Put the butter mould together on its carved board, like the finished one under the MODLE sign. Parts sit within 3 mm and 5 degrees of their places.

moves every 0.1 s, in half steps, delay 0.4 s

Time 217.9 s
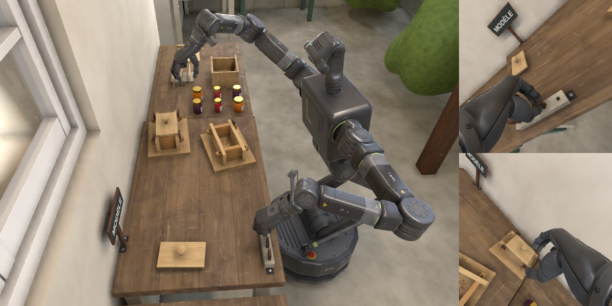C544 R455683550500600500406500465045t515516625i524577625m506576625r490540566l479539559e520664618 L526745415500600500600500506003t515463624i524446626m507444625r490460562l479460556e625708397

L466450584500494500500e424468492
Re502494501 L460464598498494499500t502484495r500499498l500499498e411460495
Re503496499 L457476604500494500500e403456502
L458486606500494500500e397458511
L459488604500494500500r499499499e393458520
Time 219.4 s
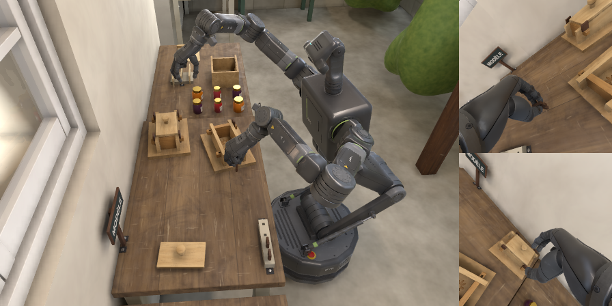C544 R455683550500600500406500465045t515516625i524577625m506576625r490540566l479539559e521664618 L501723475500600500598500517003t515463625i525447626m507444626r490458556l478458551e565684411

L459490604
L459490604502496501500e450484605
L460490603502494501500e460482607
L461490603501494503500
L462500602499494502500
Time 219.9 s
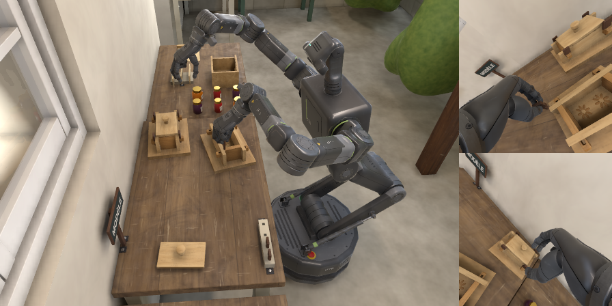C544 R455683550500600500406500465045t515516625i524577625m506576625r490540566l479539559e521664618 L490720503500600500597500523003t515463625i525447626m507444626r490458556l478458551e544677435

L464510594500494500500
L472522568
L485528541t503484494i497511496
L495522515
L501512503
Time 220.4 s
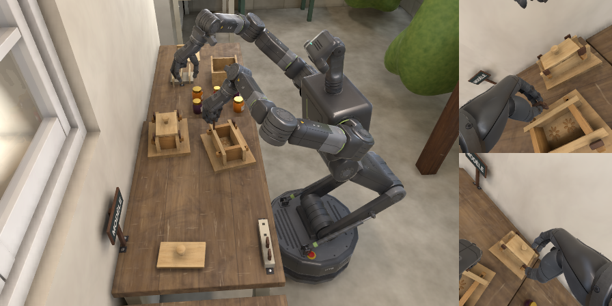C544 R455683551500600500406500465045t515516625i524577625m506576625r490540566l479539559e521664618 L479718530500600500596500527003t515463625i525447626m507444626r490458556l478458551e534674464

hold
L504502497
hold
hold
hold
